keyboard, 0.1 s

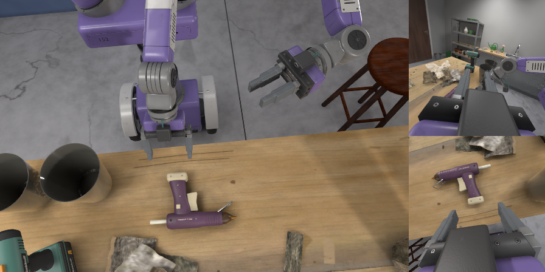R -112 724 239, 2 88 -48, -100 0 -4, 94. L 99 515 298, -87 1 -50, -50 0 87, 32. Camera 864, -3 93 37, 100 3 0

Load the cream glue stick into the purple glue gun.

esc
